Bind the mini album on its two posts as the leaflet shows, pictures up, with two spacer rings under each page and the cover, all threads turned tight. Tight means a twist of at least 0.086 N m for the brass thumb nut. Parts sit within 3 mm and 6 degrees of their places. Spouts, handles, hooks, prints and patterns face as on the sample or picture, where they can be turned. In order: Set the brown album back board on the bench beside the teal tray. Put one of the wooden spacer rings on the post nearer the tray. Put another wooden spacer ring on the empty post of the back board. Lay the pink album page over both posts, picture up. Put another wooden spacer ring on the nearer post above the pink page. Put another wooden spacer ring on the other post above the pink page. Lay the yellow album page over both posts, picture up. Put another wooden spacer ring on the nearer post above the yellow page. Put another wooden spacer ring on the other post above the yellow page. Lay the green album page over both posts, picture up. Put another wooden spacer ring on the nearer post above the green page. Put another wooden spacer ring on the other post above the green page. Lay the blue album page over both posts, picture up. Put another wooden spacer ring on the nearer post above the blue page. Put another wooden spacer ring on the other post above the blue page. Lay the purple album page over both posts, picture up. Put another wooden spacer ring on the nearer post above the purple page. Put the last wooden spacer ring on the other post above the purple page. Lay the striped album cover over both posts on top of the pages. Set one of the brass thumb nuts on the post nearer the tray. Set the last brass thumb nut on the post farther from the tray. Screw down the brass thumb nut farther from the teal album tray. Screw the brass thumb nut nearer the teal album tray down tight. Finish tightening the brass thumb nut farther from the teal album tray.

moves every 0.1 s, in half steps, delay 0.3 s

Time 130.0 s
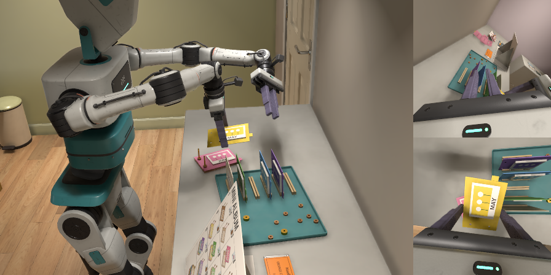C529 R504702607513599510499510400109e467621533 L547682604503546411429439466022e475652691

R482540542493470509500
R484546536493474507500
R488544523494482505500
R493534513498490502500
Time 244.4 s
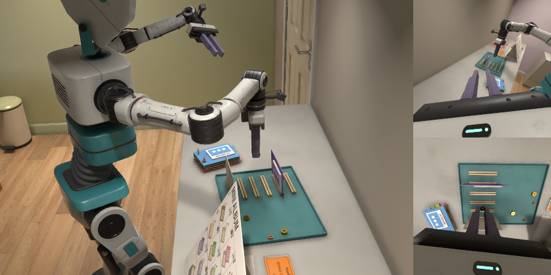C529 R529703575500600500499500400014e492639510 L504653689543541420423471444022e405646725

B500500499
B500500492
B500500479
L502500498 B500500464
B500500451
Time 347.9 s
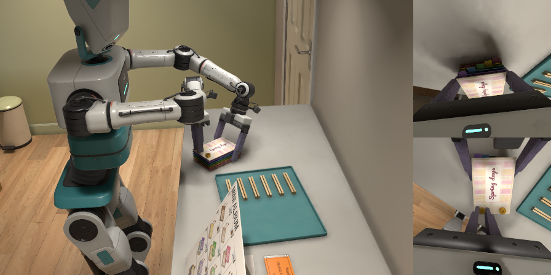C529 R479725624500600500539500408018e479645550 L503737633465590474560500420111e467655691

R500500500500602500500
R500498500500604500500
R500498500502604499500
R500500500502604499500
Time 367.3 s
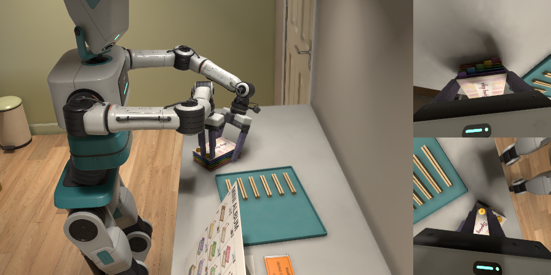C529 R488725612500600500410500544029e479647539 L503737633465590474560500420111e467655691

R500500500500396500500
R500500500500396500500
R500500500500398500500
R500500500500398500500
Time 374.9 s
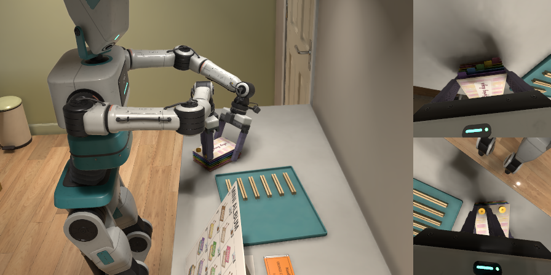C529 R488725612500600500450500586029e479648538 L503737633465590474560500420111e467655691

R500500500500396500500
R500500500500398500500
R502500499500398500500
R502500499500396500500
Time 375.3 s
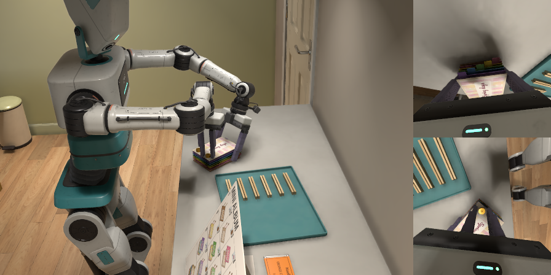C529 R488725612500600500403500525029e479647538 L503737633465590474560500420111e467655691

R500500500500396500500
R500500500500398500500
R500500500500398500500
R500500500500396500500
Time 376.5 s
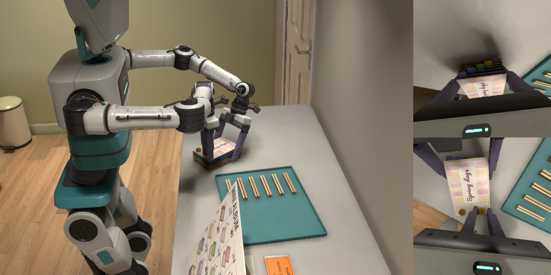C529 R488725612500600500550500414029e479646539 L503737633465590474560500420111e467655691

hold
R500500500499500498471
hold
hold
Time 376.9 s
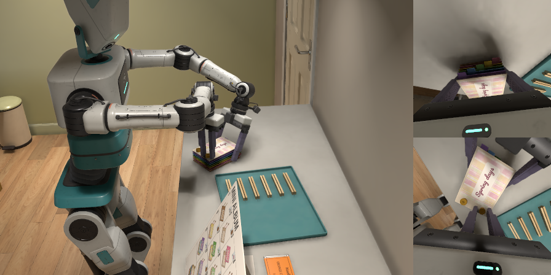C529 R488725612500600500584500446029e479645538 L503737633465590474560500420111e467655690

hold
R500500500500508500500
R500500500500544500500
R500500500501582502500
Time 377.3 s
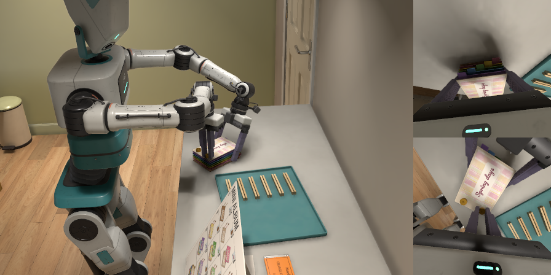C529 R488725612500600500584500446018e479645539 L503737633465590474560500420111e467655690

R500500500501600502500
R500500500500604500500
R500500500500604500500
R500500500500602500500
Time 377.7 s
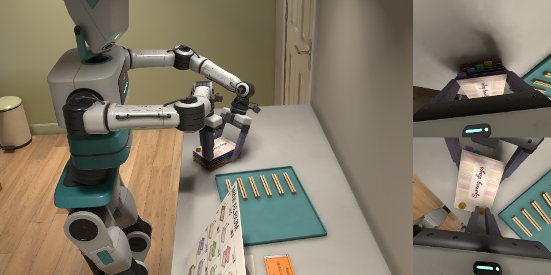C529 R488725612500600500562500422018e479645539 L503737633465590474560500420111e467655690

R500500500500602500500
R500500500500604500500
R500500500500604500500
R500500500500604500500
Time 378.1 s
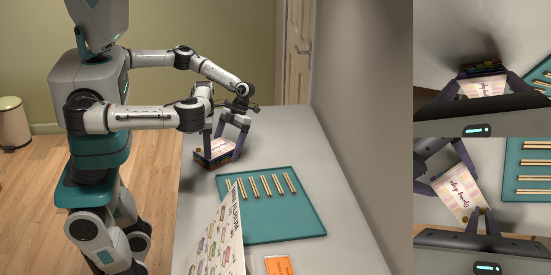C529 R488725612500600500489500401018e479646539 L503737633465590474560500420111e467655690

R500500500500604500500e500498500
R501500502500602500500
R501500502500602500500
R500500500500604500500
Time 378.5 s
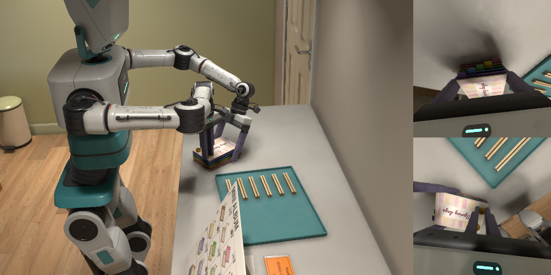C529 R488725612500600500422500438018e479647539 L503737633465590474560500420111e467655690

R500500500500604500500
R500500500500604500500
R500500500500604500500
R500500500500602500500
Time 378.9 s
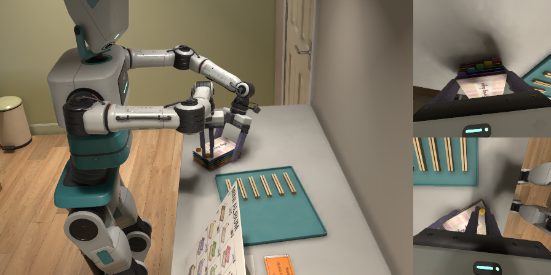C529 R488725612500600500401500511018e479647539 L503737633465590474560500420111e467654690

R500500500500602500500e500496497
R500500500500604500500
R502500499499604498500
R502500499499606498500
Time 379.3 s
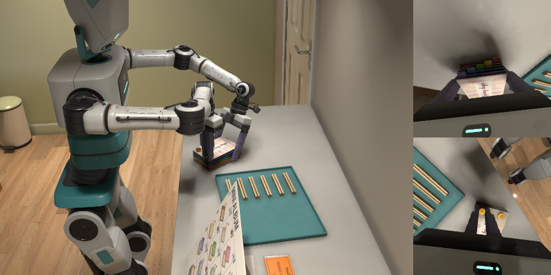C529 R488726612500600500438500578018e479648538 L503737633465590474560500420111e467654690

R502500499500606500500
R500498497500604500500
R500498497500604500500
R500500500500606500500
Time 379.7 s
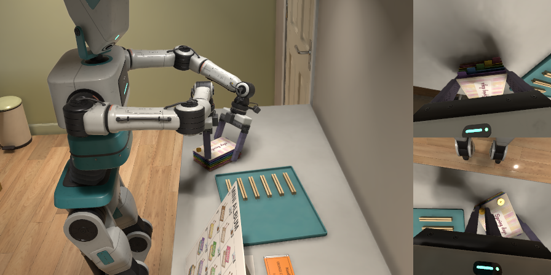C529 R488726612500600500511500599017e479648538 L503737633465590474560500420111e467655691

R500500500500606500500 L500500503
R500498500498598501500
R500498500498560501500
R500500500500522500500
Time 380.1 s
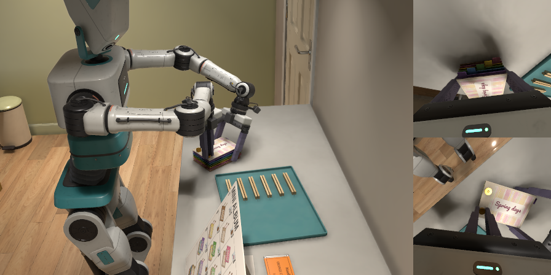C529 R488726612500600500578500563017e479649538 L503737633465590474560500420111e467655690

hold
hold
hold
hold
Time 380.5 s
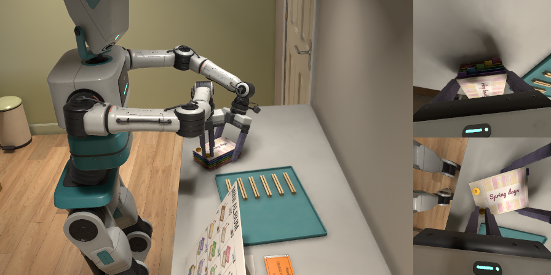C529 R488725612500600500598500521017e479650538 L503737633465590473560500420111e467655691

R502500499498502501511
hold
R500498500500500500500
hold
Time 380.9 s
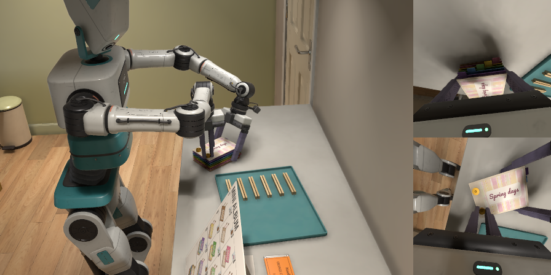C529 R488726612500600500598500521017e479650538 L503737633465590474560500420111e467655691

R498500501500492500500
R498500501500456500500
R500500500500418500500
R500500500500400500500
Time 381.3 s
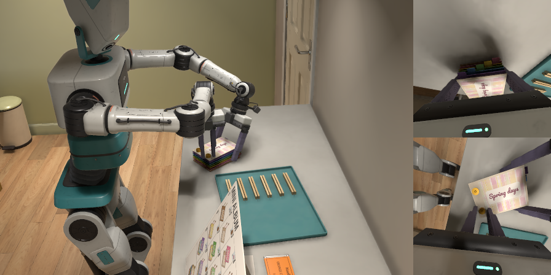C529 R488725612500600500598500520028e479649538 L503737633465590474560500420111e467655691

R500500500500396500500
R500500500500396500500
R500500500500398500500
R498500501500398500500
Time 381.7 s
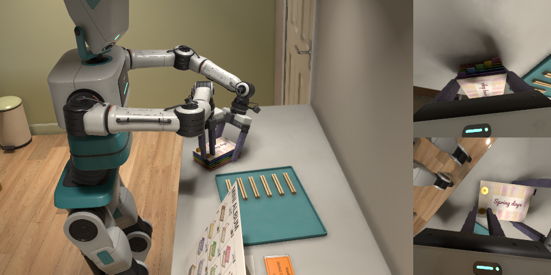C529 R488725612500600500575500566028e479649538 L503737633465590474560500420111e467655691

R498500501500396500500
R500500500500396500500
R500500500500396500500e500490497
R500500500500396500500
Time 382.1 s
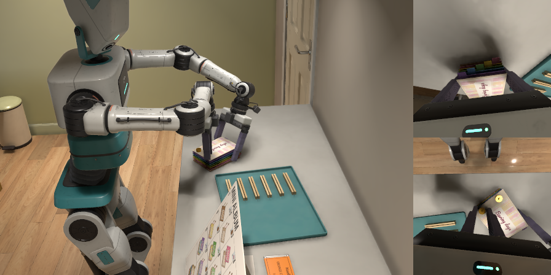C529 R488725612500600500506500600028e479648538 L503737633465590474560500420111e467655691

R500500500500398500500
R500500500500398500500
R500500500500396500500
R500500500500396500500
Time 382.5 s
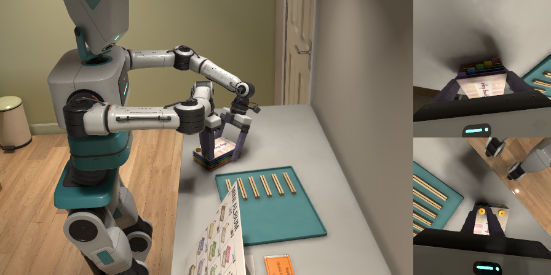C529 R488725612500600500433500575028e479647539 L503737633465590473560500420111e467655691

R500500500500398500500
R500500500500398500500
R500500500500396500500
R500500500500396500500
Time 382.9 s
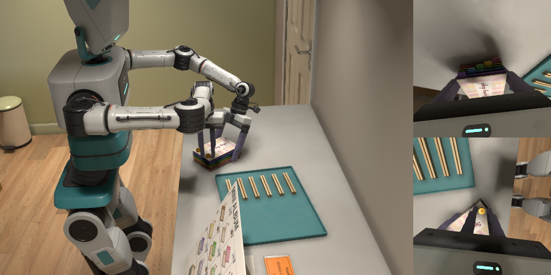C529 R488725612500600500400500506028e479647539 L503737633465590474560500420111e467655691

R500500500498396501500
R500500500498396501500
R500500500500398500500
R500500500500398500500
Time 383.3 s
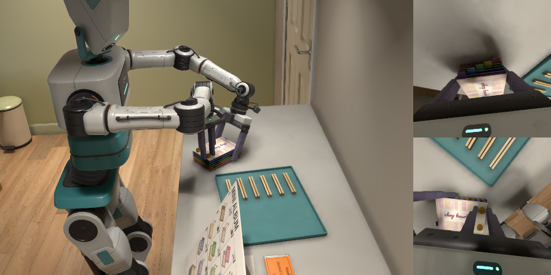C529 R488725612501600500425501434028e479646538 L503737633465590474560500420111e467655691

R500500500500396500500
R500500500500396500500
R500500500500398500500
R500500500500398500500
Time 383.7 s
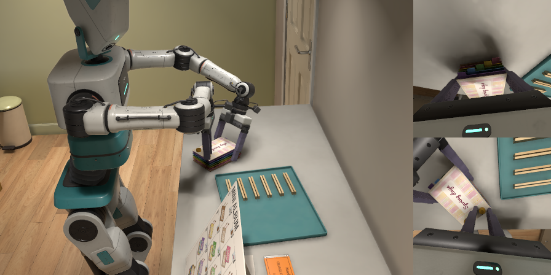C529 R488725612500600500494500400028e479646539 L503737633465590474560500420111e467655691

R500500500500404500500
R500500500500440500500
R500500500500478500500
hold
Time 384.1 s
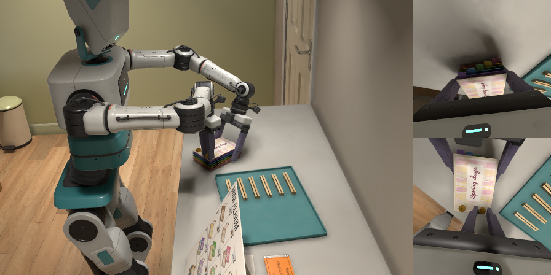C529 R488725612500600500566500425028e479646538 L503737633465590474560500420111e467655691

R500500500499500498471
hold
hold
hold
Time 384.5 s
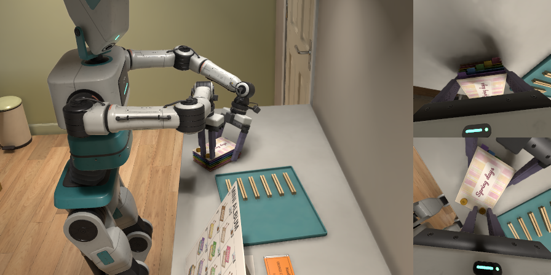C529 R488725612500600500584500446028e479646538 L503737633465590474560500420111e467655691

hold
R500500500
R500500500501508502500
R500500500501544502500e500496500
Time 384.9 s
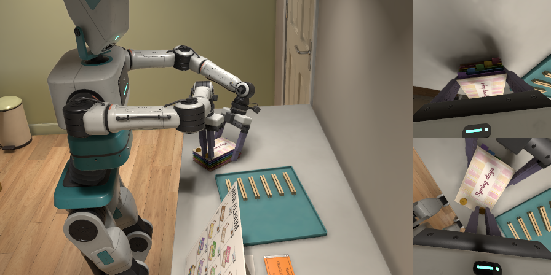C529 R488725612501600500584499446018e479646539 L503737633465590474560500420111e467655691

R502500499500584500500
R502500499500602500500
R502500499500604500500
R502500499500604500500
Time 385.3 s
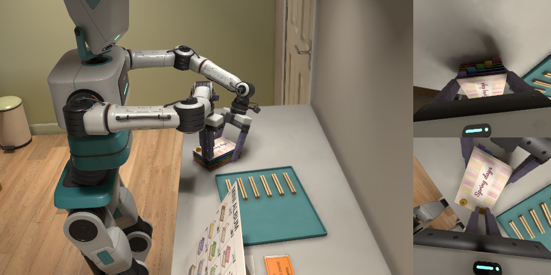C529 R488725612500600500576500435018e479646539 L503737633465590473560500420111e467655691

R500500500500604500500
R500500500500604500500
R500500500500604500500
R500500500500604500500
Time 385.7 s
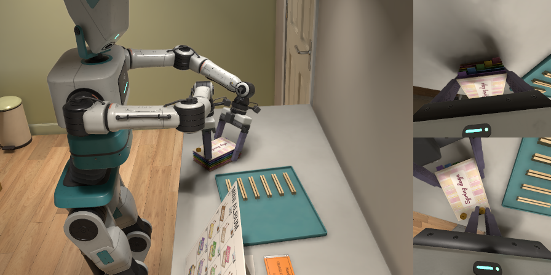C529 R488725612500600500509500400018e479646539 L503737633465590474560500420111e467654691

R500500500500604500500e500496500
R502500499500604500500
R500500500500604500500
R500500500500604500500
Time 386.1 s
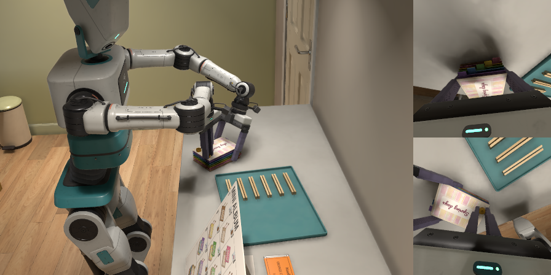C529 R488725612500600500435500424018e479647539 L503737633465590473560500420111e467654691

R500500500500604500500
R500500497500604500500
R500500497500604500500
R502500499500604500500
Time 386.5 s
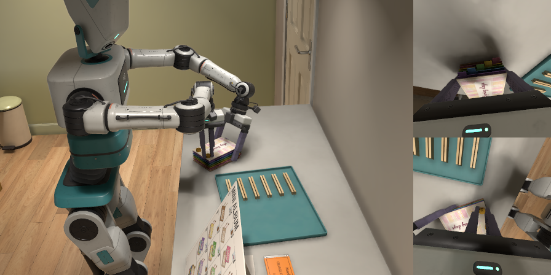C529 R488725612500600500400500491018e479647539 L503737633465590473560500420111e467654691

R500500500500606500500e501496504
R500500500500606500500
R500500500500604500500
R502500499500604500500
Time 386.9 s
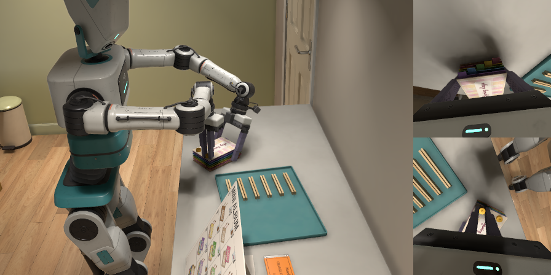C529 R488726612500600500423500564018e479648538 L503737633465590473560500420111e467654690

R502498499500606500500
R502498499500606500500
R500500500500604500500
R502500499500604500500
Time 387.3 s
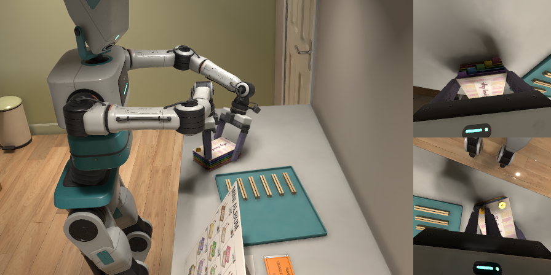C529 R488726612500600500491500600018e479648538 L503737633465590474560500420111e467655691

R502498499498606501500
R500498497498606501500
R499500498500598500500
R500500500500562500500
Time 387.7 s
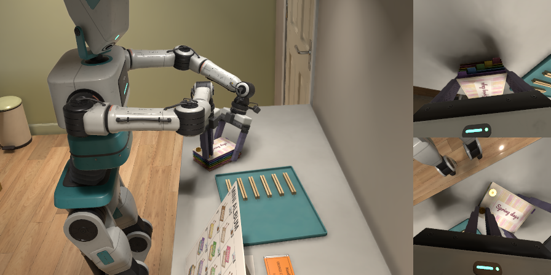C529 R488726612500600501564500577019e479649538 L503737633465590473560500420111e467655691

R500500503500522500500
R500500503
hold
R498500501500500500511
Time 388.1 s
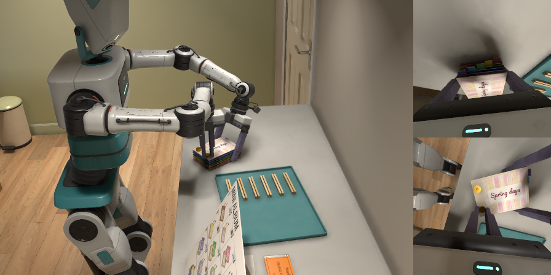C529 R488726612500600500598500522018e479649538 L503737633465590474560500420111e467655691

hold
hold
hold
hold
hold
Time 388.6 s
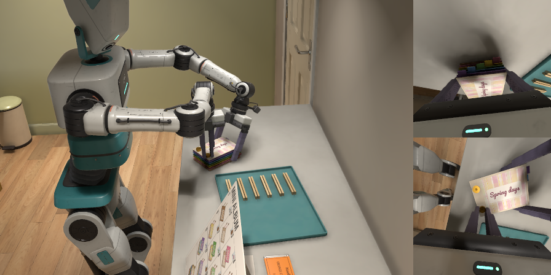C529 R488726612500600500598500520021e479649538 L503737633465590474560500420111e467655691

R502500499500492500500
R502500499500456500500
R500500500500418500500
R500500500500400500500
R500500500500396500500
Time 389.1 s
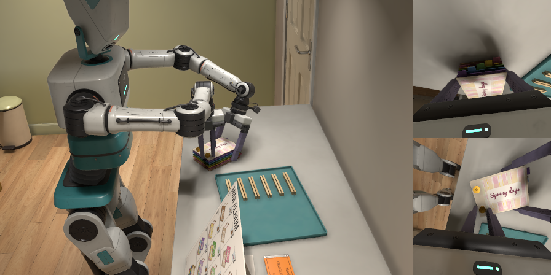C529 R488725612500600500597500523029e479649538 L503737633465590474560500420111e467655691

R500500500500396500500
R500500500500396500500
R500500500500396500500
R500500500500398500500
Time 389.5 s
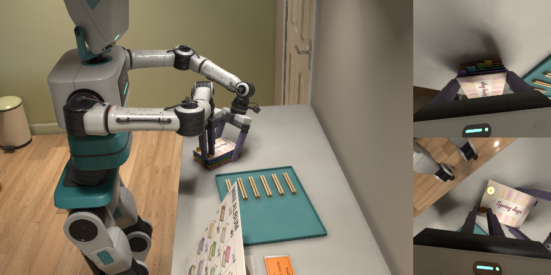C529 R488725612500600500560500580029e479649538 L503737633465590474560500420111e467655691

R500500500500398500500
R500500500500396500500
R500500500500396500500
R500500500500396500500
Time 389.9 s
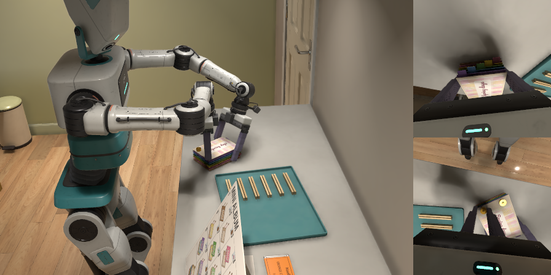C529 R488725612500600500486501599029e479648539 L503737633465590474560500420111e467655691

R500500500501398502500
R500500500501398502500e500490497
R500500500500396500500
R500498500500396500500
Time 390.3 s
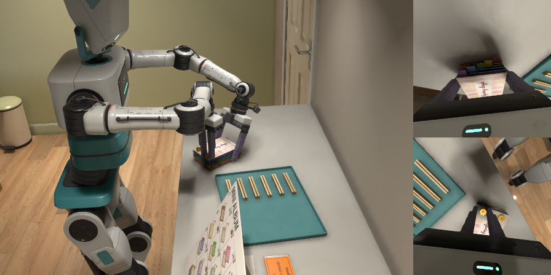C529 R488725612500600500420501560029e479648539 L503737633465590474560500420111e467655691

R500500500500398500500
R500500500500398500500
R500500500500396500500
R500500500500396500500
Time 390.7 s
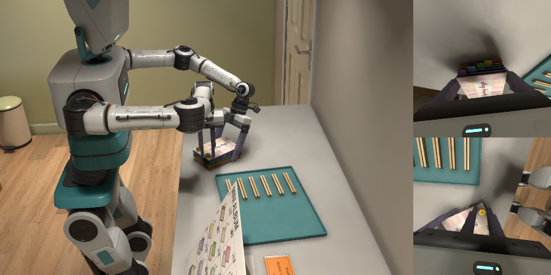C529 R488725612500600500401500486029e479646539 L503737633465590474560500420111e467655691

R500500500500396500500
R500500500500396500500
R500500500500398500500
R500500500500398500500
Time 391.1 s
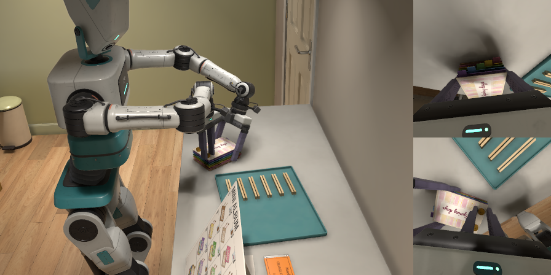C529 R488725612500600500440500420029e479646539 L503737633465590474560500420111e467655691

R500500500500396500500
R500500500500396500500
R502500499500398500500
R502500499499404498500
